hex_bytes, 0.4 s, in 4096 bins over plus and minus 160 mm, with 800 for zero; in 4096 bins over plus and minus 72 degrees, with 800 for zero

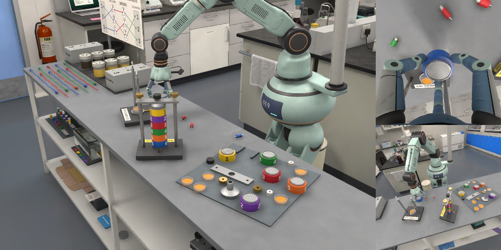R -128 674 1669, 0 100 0, -32 0 -95, 55, tips 0 -35 146, 30 18 146, -32 19 146. Base. Camera 783, -1 44 90, 100 2 0

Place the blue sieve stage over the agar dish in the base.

3A989488E804801807B7E800800800800800800800800800800800800
